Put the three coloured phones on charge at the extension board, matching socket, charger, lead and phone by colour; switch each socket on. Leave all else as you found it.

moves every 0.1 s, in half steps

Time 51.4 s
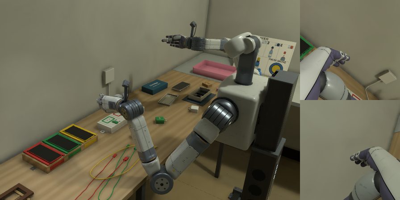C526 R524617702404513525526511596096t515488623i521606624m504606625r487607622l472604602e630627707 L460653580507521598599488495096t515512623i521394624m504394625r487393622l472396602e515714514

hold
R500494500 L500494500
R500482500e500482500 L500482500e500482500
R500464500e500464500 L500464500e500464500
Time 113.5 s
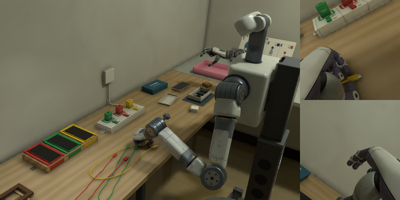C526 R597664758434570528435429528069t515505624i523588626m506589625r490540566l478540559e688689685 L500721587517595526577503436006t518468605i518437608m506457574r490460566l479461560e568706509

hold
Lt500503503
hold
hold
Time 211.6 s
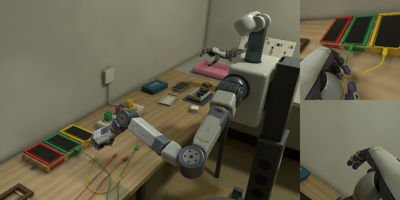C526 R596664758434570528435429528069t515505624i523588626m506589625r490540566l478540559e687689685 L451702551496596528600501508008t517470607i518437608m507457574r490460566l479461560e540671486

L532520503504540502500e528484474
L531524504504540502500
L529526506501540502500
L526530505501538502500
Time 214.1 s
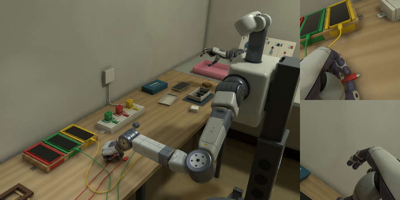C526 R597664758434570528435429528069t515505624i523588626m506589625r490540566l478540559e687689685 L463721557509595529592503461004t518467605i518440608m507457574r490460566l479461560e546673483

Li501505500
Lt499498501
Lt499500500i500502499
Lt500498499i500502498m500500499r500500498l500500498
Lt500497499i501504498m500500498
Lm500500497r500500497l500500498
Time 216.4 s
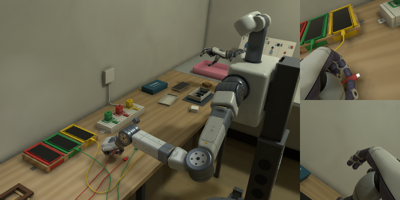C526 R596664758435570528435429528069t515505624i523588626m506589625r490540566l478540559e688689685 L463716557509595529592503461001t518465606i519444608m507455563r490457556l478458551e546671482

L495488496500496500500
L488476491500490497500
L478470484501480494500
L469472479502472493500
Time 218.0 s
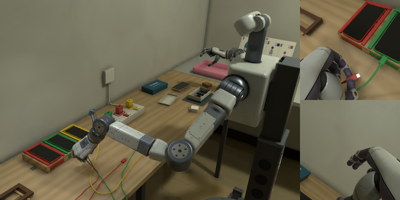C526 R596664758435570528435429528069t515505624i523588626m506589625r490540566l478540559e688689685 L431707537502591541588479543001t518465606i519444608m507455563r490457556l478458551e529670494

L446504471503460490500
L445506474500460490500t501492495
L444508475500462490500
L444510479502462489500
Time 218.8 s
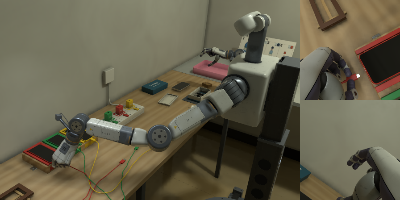C526 R596664758435570528435429528069t515505624i523588626m506589625r490540566l478540559e688689685 L410711530494590542556467577001t518465606i519444608m507455563r490457556l478458551e511667517

L482508503499492498500t501489494i501508496
Lt502493495i501505498r500499499
hold
hold
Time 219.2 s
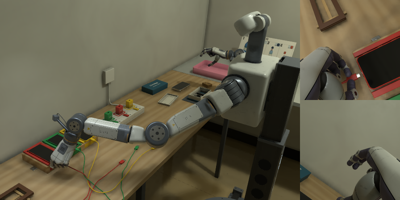C526 R596664758435570528435429528069t515505624i523588626m506589625r490540566l478540559e688689685 L409711530494591542553468578001t519465606i519444608m507455563r490456556l478458551e508665521

hold
L500500500497500502500
L500500500492500506500
L500500503489498508500
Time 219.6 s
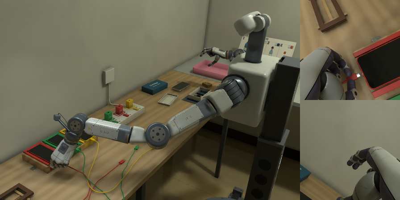C526 R596664758435570528435429528069t515505624i523588626m506589625r490540566l478540559e687689685 L409712530492592539554472579001t519465606i519444608m507455563r490456556l478458551e509666520

L498500501487498510500
L498500504489498508500
L497500502
L497500502497500502500
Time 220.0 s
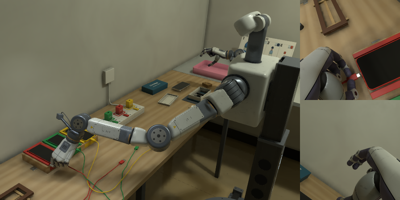C526 R596664758435570528435429528069t515505624i523588626m506589625r490540566l478540559e687689685 L408712531487593533554479581001t519465606i519444608m507455563r490456556l478458551e510668519

hold
hold
hold
L501500502496500501500
L501500502492500503500
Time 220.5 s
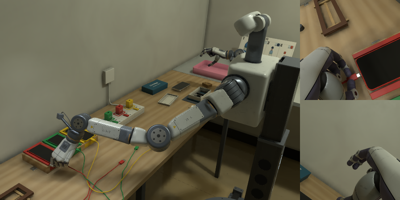C526 R596664758435570528435429528069t515505624i523588626m506589625r490540566l478540559e687689685 L408712531486594531555481582001t519465606i519444608m507455563r490456556l478458551e510668519

L500500503491500504500
L500500503492500503500
L500500503
hold
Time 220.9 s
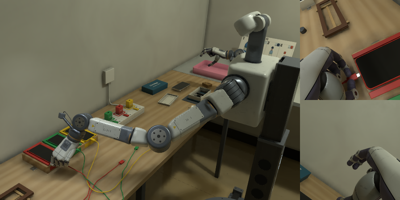C526 R596664758435570528435429528069t515505624i523588626m506589625r490540566l478540559e687689685 L408712531484595527555486582001t519465606i519444608m507455563r490456556l478458551e511669519

hold
hold
L498500501
L497500502
L495500504
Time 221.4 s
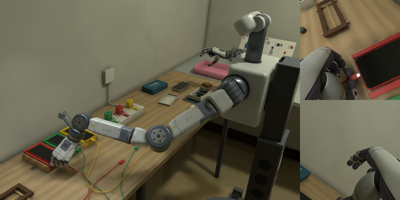C526 R596664758435570528435429528069t515505624i523588626m506589625r490540566l478540559e687689685 L407712531484595527555486582001t519465606i519444608m507455563r490456556l478458551e510669520

hold
hold
L498500501t501491495i501506497
Lt501489494i501508496
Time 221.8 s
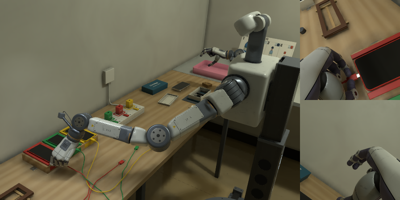C526 R596664758435570528435429528069t515505624i523588626m506589625r490540566l478540559e687689685 L407712531484595527555486582001t518465606i519444608m507455563r490456556l478458551e510669520

Lt501492496i501505498
hold
hold
hold
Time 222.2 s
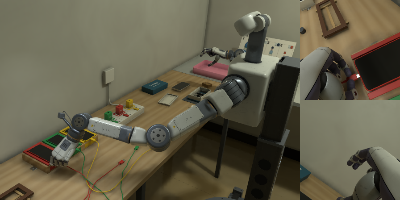C526 R596664758435570528435429528069t515505624i523588626m506589625r490540566l478540559e687689685 L407712531484595527555486582001t518465606i519444609m507455563r490456556l478458551e510669520

Lt501491495i501506497
Lt501492495i501505497
L498500501499498496500t501489493i501509495m500500501r500501501
L498498504500494490500t502486492i502511494
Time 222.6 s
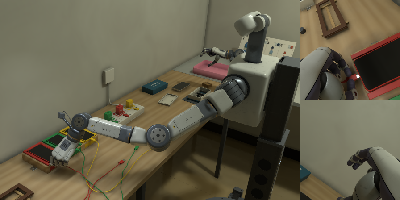C526 R596664758435570528435429528069t515505624i523588626m506589625r490540566l478540559e687689685 L407712532485595527555485582001t518465606i519444608m507455563r490457556l478458551e510668521

L496498505500490483500i502512494r499500500
L495498506502488479500t502484491i502513493
L492496509502490483500t502482488i499517489m500500499
L490496513500494490500t501488493i500517486
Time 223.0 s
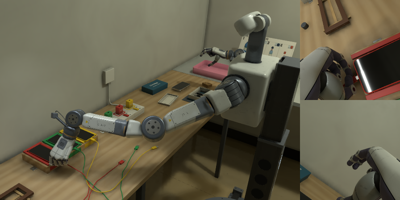C526 R596664758435570528435429528069t515505624i523588626m506589625r490540566l478540559e687689685 L407711532494596527547478586000t518457602i519447608m507455563r489457556l478458551e504662529

L493498510499496496500t502487493i504518486
Lt502490495i503516488
Lt503488492i504518485
Lt504485490i505520483
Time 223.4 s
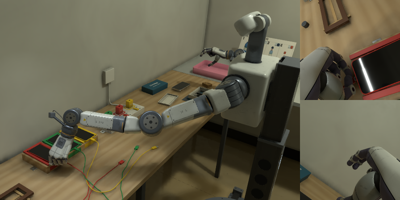C526 R596664758435570528435429528069t515505624i523588626m506589625r490540566l478540559e687689685 L406711533496596527544478587000t517457602i519447608m507455563r489457556l478458551e502660533

Lt504483489i505522481
L498498504
Lt504481488i506524480
L497498502
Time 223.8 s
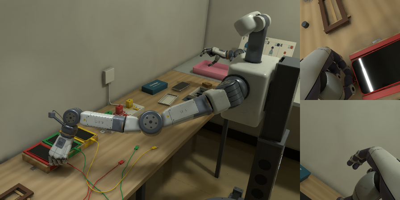C526 R596664758435570528435429528069t515505624i523588626m506589625r490540566l478540559e687689685 L406711533496596527544478587000t517456602i519447608m507455562r489457556l478458551e502660533

L497498502t504481487
L497498502t505480485i506524479
L497500502t505479484
Li506523480
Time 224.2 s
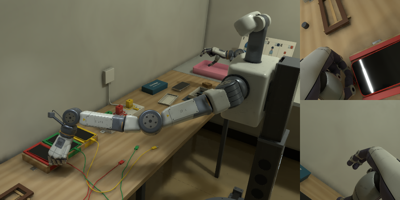C526 R596664758435570528435429528069t515505624i523588626m506589625r490540566l478540559e687689685 L405711532496596527545478587000t517457604i519450607m507455562r489457556l478458551e502659533

Lt504479485i505522482
Lt504481487i505520484m500500501
Lt503484489i504518486
Lt503486492i503516489m500501502r500501501l501500501
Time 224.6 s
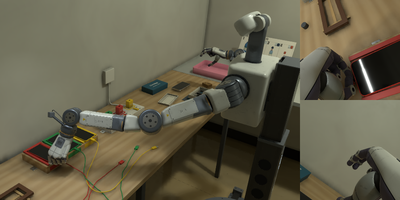C526 R596664758435570528435429528069t515505624i523588626m506589625r490540566l478540559e688689685 L405711533496596527545478587000t517457604i519450607m507455563r489457556l478458551e502659533

Lt503488494i503513491
L502496499t502491495i502510493m500500502r500500502l500500501
L505490496501498502500t501500499i500500497m500501505r500500503l500500501
L508490494500494507500t501510502i499489500m500501504r500501503l500501504
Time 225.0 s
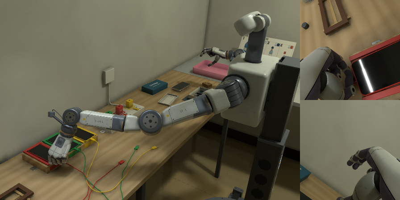C526 R596664758435570528435429528069t515505624i523588626m506589625r490540566l478540559e688689685 L405710532495596527545478587000t517458604i519449608m507456566r490458558l478459552e502659532

L514494495500488513500t501513503i499487500m499501507r500502507l501502507
L516500498497482520500t500511502
L521502502498476524500m500500505r500501505l501501503
L522504503498472527500l500500501
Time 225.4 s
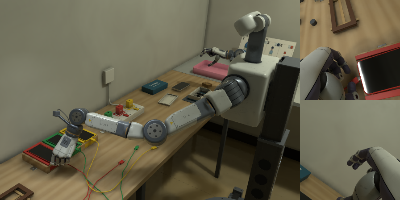C526 R596664758435570528435429528069t515505624i523588626m506589625r490540566l478540559e687689685 L408710532481595525537484592008t518470606i518436608m506457573r490460565l479461559e508667525

L522504503499472526500t500499500e532534463
L520504503500476523500t500499500
L516502501500480520500i500501500
L511502502499484516500
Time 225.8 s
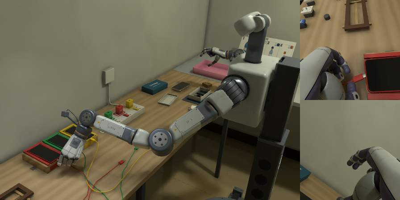C526 R596664758435570528435429528069t515505624i523588626m506589625r490540566l478540559e688689685 L411710532462590519523489597008t518470606i518436608m507457575r490460566l478461559e513673519

L508502501500490510500
L504502502499494506500
hold
hold
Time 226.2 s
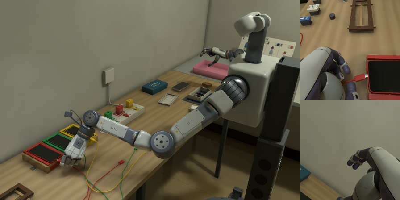C526 R596664758435570528435429528069t515505624i523588626m506589625r490540566l478540559e688689685 L412710532456588517518491598008t517470606i518437608m507457575r490460566l478461559e515675518

hold
L498508501499502498500
L498516501
L497520502499504498500
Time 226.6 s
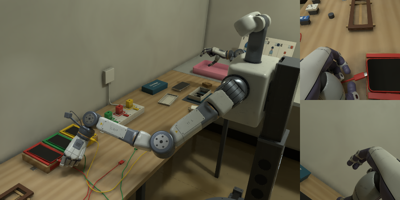C526 R596664758435570528435429528069t515505624i523588626m506589625r490540566l478540559e688689685 L412712532457589517519491598008t517470606i518437608m507457575r490460566l478461559e514675518

L496518501
hold
L500504500
hold
hold
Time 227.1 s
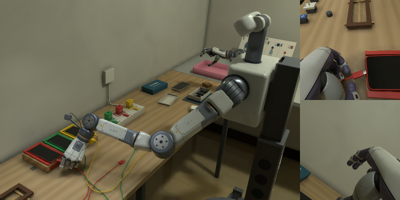C526 R596664758435570528435429528069t515505624i523588626m506589625r490540566l478540559e688689685 L411714533457589517520491598008t517470606i518437608m507457575r490460566l478461559e515676519

hold
Lt500496500i500505500
hold
Lt500496500i500505500
Li501505500
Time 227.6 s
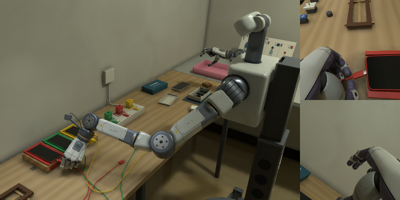C526 R596664758435570528435429528069t515505624i523588626m506589625r490540566l478540559e688689685 L411714533457589517520491598001t518465606i518442608m507457575r490460566l478461559e515676519

Lt500498500i501505500
Lt500503500i501505500
Lt500502500i500501500
Lt501494497i501506496m500500498r500500498l501500499
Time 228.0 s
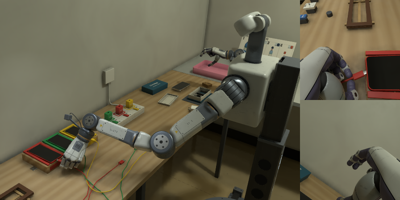C526 R596664758435570528435429528069t515505624i523588626m506589625r490540566l478540559e688689685 L411714532457589517520491598000t518466606i519446608m507457575r490460566l478461559e515676519

Lt502483491i503514490m500500497r500500497l501500497
Lt503476484i504520483m500500497
Lt503476484i505521483m500500497r500500497l501500497
Lm500500497r500500497
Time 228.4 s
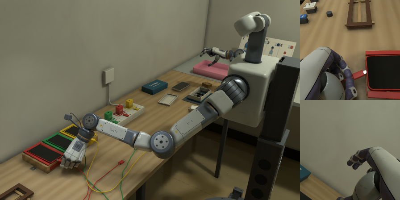C526 R596664758435570528435429528069t515505624i523588626m506589625r490540566l478540559e688689685 L411714533457589517520491598000t518461605i520449606m507457570r490460562l479461556e515676519

Lt504477484i505521483m500500497l500500498
Lt504476483i505522482m500500497r500500497l500500498
Lm500500497l500500498
Lt504476482i505523481m500500497r500499497l500499498
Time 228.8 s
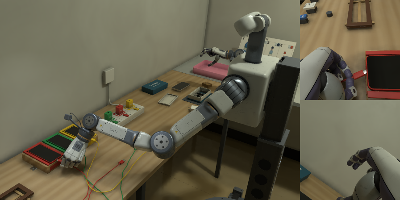C526 R596664758435570528435429528069t515505624i523588626m506589625r490540566l478540559e688689685 L411714533457589517520491598000t518461605i519449607m507457567r490460559l479460553e515676519

hold
Lm500499497r500499498l500499498
L497500500
L494498502
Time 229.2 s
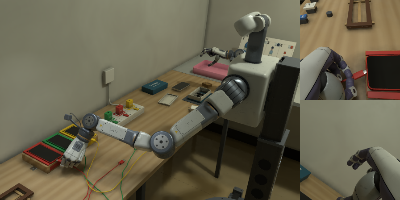C526 R596664758435570528435429528069t515505624i523588626m506589625r490540566l478540559e688689685 L411714532457589517520491598000t518461606i519449607m507456563r490459557l478459551e515676519

Lt504475481m500499499r500499499l500499499
hold
hold
L497500500497504500500i506524479r500498499
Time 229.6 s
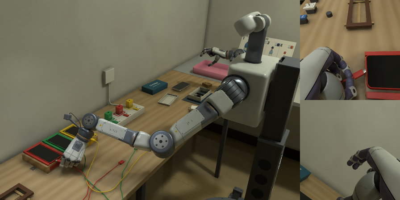C526 R596664758435570528435429528069t515505624i523588626m506589625r490540566l478540559e688689685 L411714532458589517520491598000t518460606i519449608m507455563r490458556l478458551e514675520

L496498498495510496500
L495498496494516495500
L496496495494520492500
L495496494494524492500
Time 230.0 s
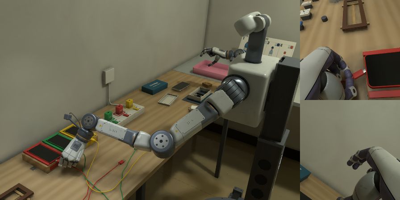C526 R596664758434570528435429528069t515505624i523588626m506589625r490540566l478540559e688689685 L411713532463591517530494595000t517460606i519449608m507455563r490457556l478458550e514675518

L495496494493526490500
L494496495491526492500
L492494493491526492500i506523480
L492496493491526492500t504476482i506523481
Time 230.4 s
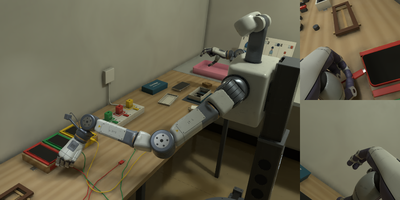C526 R596664758434570528435429528069t515505624i523588626m506589625r490540566l478540559e688689685 L410713530471594517546497589000t517460606i519449608m507455563r490457556l478458550e514673515

L492494493491526492500t504477483i505522482
L492496496493524490500
L493496498494520492500t504476482i506523481
L493498500496514495500
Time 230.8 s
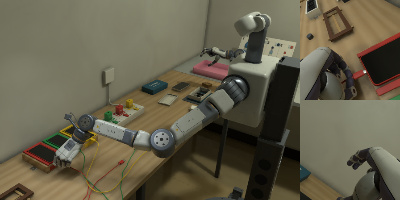C526 R596664758434570528435429528069t515505624i523588626m506589625r490540566l478540559e688689685 L410712529479596516559499581000t517461606i519449608m507455563r490457556l478458550e514670514

L496498501498508497500t505475481i506524479
L497500502499504498500
hold
hold
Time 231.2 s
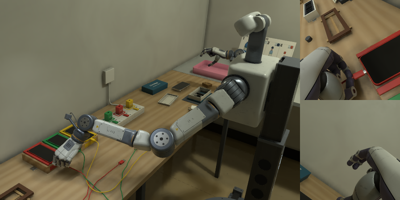C526 R596664758435570528435429528069t515505624i523588626m506589625r490540566l478540559e688689685 L410712528481597516561499580000t517461606i519449608m507455563r490457556l478458550e514670514

hold
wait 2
L498500504500494500500
L496500505497488500500
L496500508497482500500
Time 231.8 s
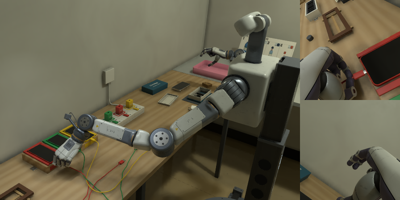C526 R596664758435570528435429528069t515505624i523588626m506589625r490540566l478540559e688689685 L410712528480597515558499582000t517461606i519449608m507455563r490457556l478458550e513670515

L494500509497480500500
L492500509496482498500
L490500510498486497500
hold
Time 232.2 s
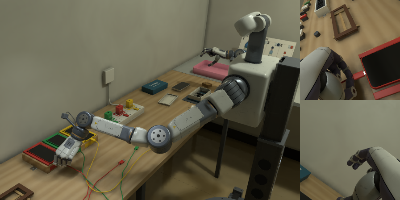C526 R597664758434570528435429528069t515505624i523588626m506589625r490540566l478540559e688689685 L409712529480598510548501588000t517461606i519449608m507455563r490457556l478458550e510670520

L492500509500496500500t505476481i506523480
Lt504478484i505521483
Lt503480487i504519486m500500501r499500501l501500501
Lt503483489i504517488m500501502r500501502
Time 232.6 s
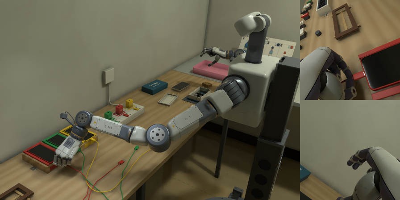C526 R597664758434570528435429528069t515505624i523588626m506589625r490540566l478540559e688689685 L409712529480598509546501589000t517461606i519449608m507455563r490457556l478458551e510669521

L493500508t503486491i503514490r500501502l501501502
L490500510502496499500t502488493i502512492m500501503r500501502l500501502
L490500513t502491495i502509494r500501502l500501502
L490502513503496500500t502494497i501506497m500500503r500501503l500501502
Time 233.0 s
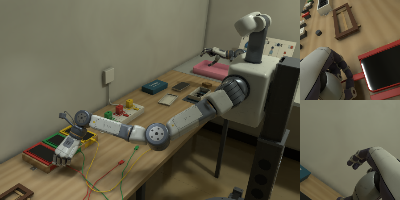C526 R597664758434570528435429528069t515505624i523588626m506589625r490540566l478540559e687689685 L408712529480598509544500590000t516462607i519449608m507456566r490458559l478459553e509669523

Lt502495497i501505497m500500503l501501503
Lm500500503r500500503
L493500510500502500500r500500502
Lm500500502l500500501
